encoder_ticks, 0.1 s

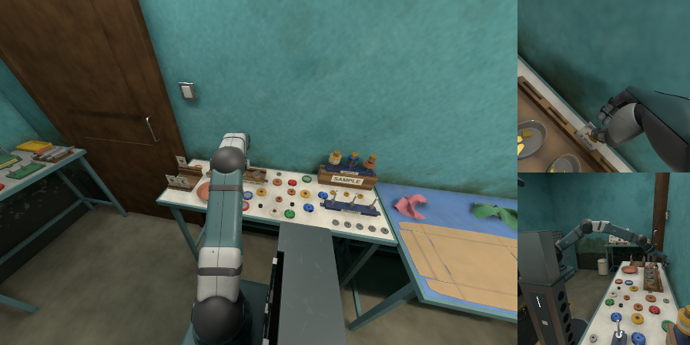R joints 80 49 65 23 5, 206 -742 910, 7 -9 -99, 10 -99 10, 16, tips 15 31 124, 21 63 125, 4 63 126. Torso joints 534. Base. Head -79 39. Camera -44 88 1497, 14 -76 -63, -98 -19 0
2961,2604,2785,2314,2105,16,15,31,124,21,63,125,4,63,126,534,0,0,2048,1145,2495

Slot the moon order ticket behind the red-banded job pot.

2966,2564,2831,2308,2085,17,15,31,124,21,64,125,4,63,126,534,0,0,2048,1146,2495
